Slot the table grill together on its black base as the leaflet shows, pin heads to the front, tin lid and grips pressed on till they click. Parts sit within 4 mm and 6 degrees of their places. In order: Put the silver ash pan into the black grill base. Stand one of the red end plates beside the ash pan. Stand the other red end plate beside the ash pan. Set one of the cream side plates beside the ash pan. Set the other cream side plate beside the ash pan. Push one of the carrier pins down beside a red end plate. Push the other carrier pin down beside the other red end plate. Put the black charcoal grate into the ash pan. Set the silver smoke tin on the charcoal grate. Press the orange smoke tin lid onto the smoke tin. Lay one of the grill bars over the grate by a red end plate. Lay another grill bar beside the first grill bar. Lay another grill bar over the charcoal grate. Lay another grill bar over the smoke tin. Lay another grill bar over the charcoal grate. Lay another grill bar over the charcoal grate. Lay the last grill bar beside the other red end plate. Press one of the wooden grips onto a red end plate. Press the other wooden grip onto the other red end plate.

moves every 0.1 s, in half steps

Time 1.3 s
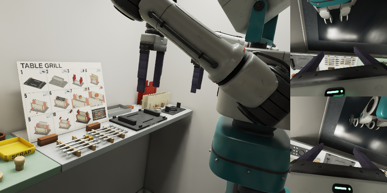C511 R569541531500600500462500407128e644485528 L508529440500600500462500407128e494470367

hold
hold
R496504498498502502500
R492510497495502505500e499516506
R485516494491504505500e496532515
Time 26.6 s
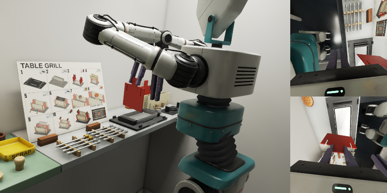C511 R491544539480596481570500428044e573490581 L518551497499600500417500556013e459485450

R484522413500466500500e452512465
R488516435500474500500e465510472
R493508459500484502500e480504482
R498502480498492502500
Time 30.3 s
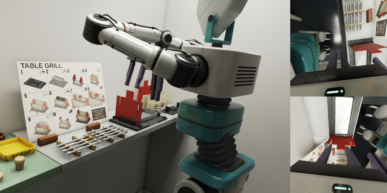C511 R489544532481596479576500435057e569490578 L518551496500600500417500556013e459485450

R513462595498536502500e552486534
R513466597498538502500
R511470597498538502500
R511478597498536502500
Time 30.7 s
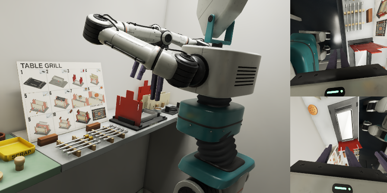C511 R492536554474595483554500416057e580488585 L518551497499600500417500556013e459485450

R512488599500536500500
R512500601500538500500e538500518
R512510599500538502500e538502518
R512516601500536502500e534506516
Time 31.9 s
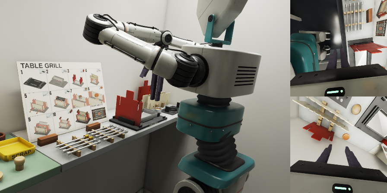C511 R502543620466594509473499404057e596493593 L518551496499600500417500556013e459485450

R522518600502536502500e496508498
R521518598502536502500
R518512583502532502500
R513508559502522502500
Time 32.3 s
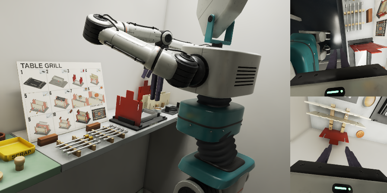C511 R506546641468593518449499414057e593495593 L518551497499600500417500556013e459485450

R508506533502512502500
R504502514
R501500506
hold
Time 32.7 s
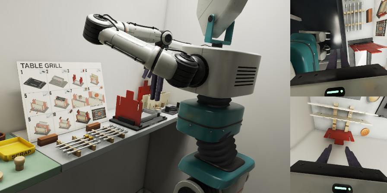C511 R507547646468593520444499417057e592495593 L518551497499600500417500556013e459485450

hold
hold
hold
hold
R500512498
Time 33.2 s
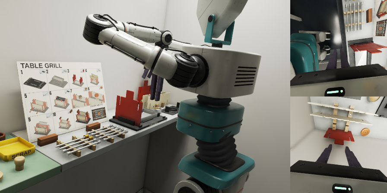C511 R507547646468593521444500417057e592495593 L518551497499600500417500556013e459485450

R502528498
R502544500502502498500
R502550500
R500542498500500500500
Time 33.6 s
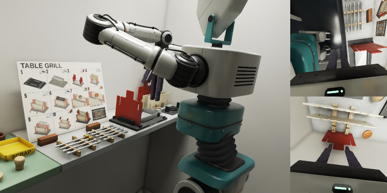C511 R508557645470593522444501417057e593499594 L518551497499600500417500556013e459485450

R500528500
R500514502
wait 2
R500500500500500500460
R500500500500500500460
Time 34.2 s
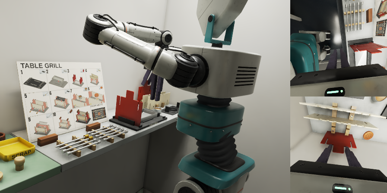C511 R507559645469593521444500417057e594501594 L518551497499600500417500556013e459485450

R500500500500500500460
hold
R500500498500500500460
R500500498500500500490
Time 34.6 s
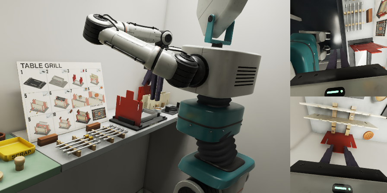C511 R508559646469593521444500417044e594501594 L518551497499600500417500556013e459485450

R500500498500500500490
R500500498500500500490
hold
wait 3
R498484500
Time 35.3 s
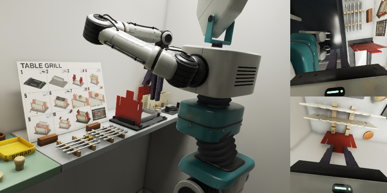C511 R508559645469593522444500417044e594501594 L518551497499600500417500556013e459485450

R500468498e494478497
R500450498500498500500
R504438496500496500500
R504438483500486500500
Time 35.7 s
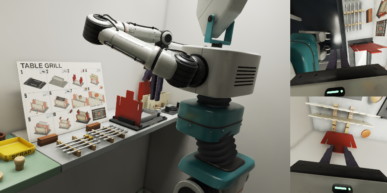C511 R508550645469593520446500416044e593497593 L518551497499600500417500556013e459485450

R504442467500474500500
R505444457502468502500
R509446453500466502500
R508448451500464500500
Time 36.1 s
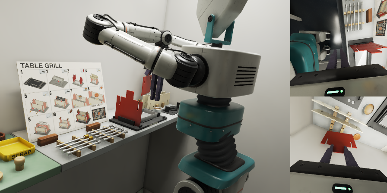C511 R509539635465593512468500405044e598493594 L518551497500600500417500556013e459485450

R508454449500464500500
R509460443500464502500e525484503
R511466438500464502500e527486503
R512472434500464500500e522490501
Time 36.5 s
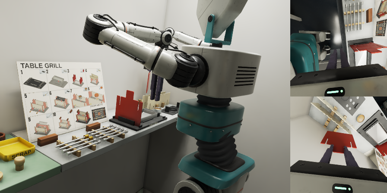C511 R511531623462593502496501400044e603490594 L518551497500600500417500556013e459485450

R514478430500464500500
R514484428500464500500
R516486426498464500500
R513490424498464500500
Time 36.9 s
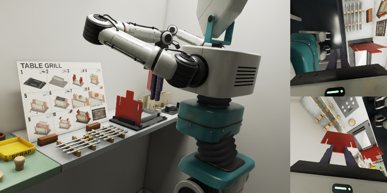C511 R514528607463593492523500403044e607490595 L518551497500600500417500556013e459485450

R514494426500464500500
R514504426500464500500e510502503
R512510430498464500500e508506503
R513520436498464500500e504512504
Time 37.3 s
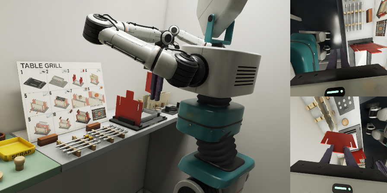C511 R517531591467593482549500413044e610491596 L518551497500600500417500556013e459485450

R511528440500464500500e502518504
R509536441500464500500e500520504
R507540443500464498500e494518503
R510544447500464498500e492520503
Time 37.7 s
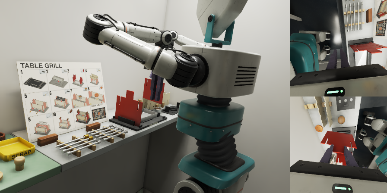C511 R519540579474593474571500429044e610496597 L518551497499600500417500556013e459485450

R508544449500466500500e492522503
R508536461498474500500e496520502
R505524473498484500500e492512501
R502512486500492500500e498504500
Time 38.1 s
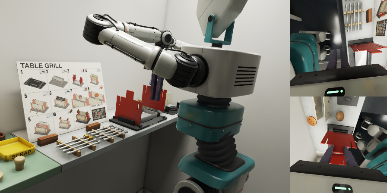C511 R520548571478593469582500442044e608500597 L518551497500600500417500556013e459485450

R501504494500496500500
hold
hold
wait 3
R502502500
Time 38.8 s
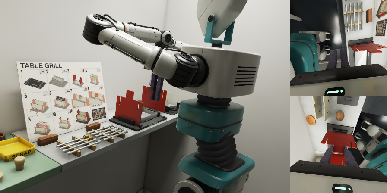C511 R520548571479593469582500443044e608500597 L518551497499600500417500556013e459485450

R502510500502498500500
R502516500
R500516498
R500518500
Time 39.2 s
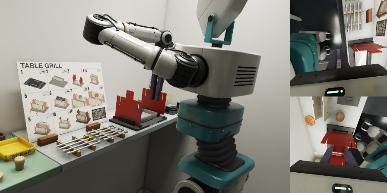C511 R520552571479593470583500444044e608502597 L518551497499600500417500556013e459485450

R502520500
R502518500
R500510500
R500504500
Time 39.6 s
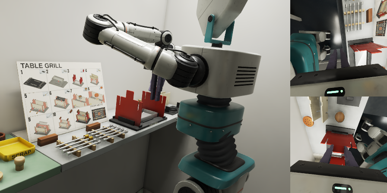C511 R520556571479593470583500444044e608504598 L518551497499600500417500556013e459485450

hold
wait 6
R500500500500500500513
hold
hold
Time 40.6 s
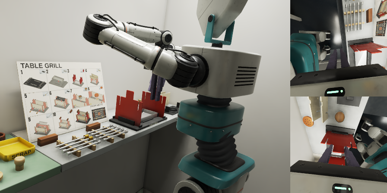C511 R520557571479593470583500444057e608504598 L518551497499600500417500556013e459485450

hold
R502502500
hold
R500492500
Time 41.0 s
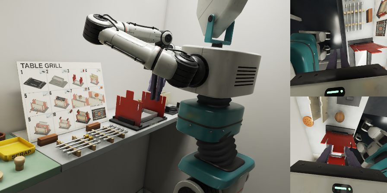C511 R520557571479593470583500444057e608504598 L518551497499600500417500556013e459485450

R500476500
R500462500
R502456502
R507462521504500498500e504478498
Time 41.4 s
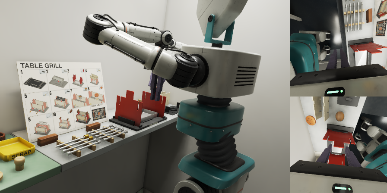C511 R520548571479593470583500444057e608501597 L518551496499600500417500556013e459485450

R516478551507500495500e506476497
R523494580511500493500
R532504599515500490500
R533510609517500488467
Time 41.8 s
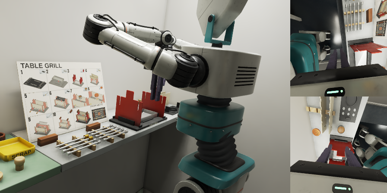C511 R526547590485596479583501444057e609498597 L518551497499600500417500556013e459485450

R533518611519500488500
R531528611518500486500e492494497
R527536610520502486500
R520546602521500488500
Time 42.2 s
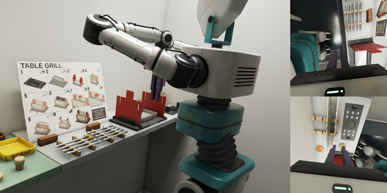C511 R532554613495599491583500444024e607498597 L518551497499600500417500556013e459485450

R517562591519500488500
R510564571515500490500
R503548546
R501528524506500499500
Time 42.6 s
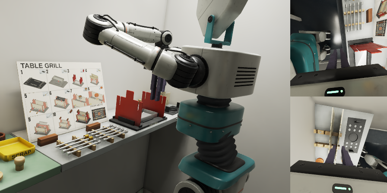C511 R534565627500600499583499444024e603502597 L518551497499600500417500556013e459485450

R499512510
R500504502
hold
hold
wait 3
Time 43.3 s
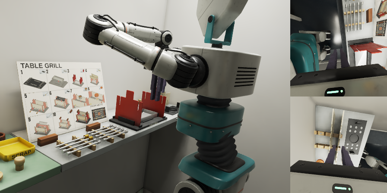C511 R534566627500600501583500444024e603503597 L518551497499600500417500556013e459485450

R498514502
R498528502498500500500
R500544502
R500550500e500516502
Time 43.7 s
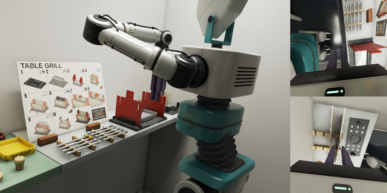C511 R534573628500600500583500444024e603505597 L518551497499600500417500556013e459485450

R500542500
R500526500
R500514500
hold
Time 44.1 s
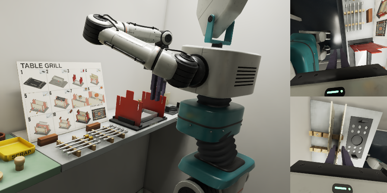C511 R534578628500600500583500444024e603507597 L518551496499600500417500556013e459485450

hold
R500500500500500500476
hold
hold
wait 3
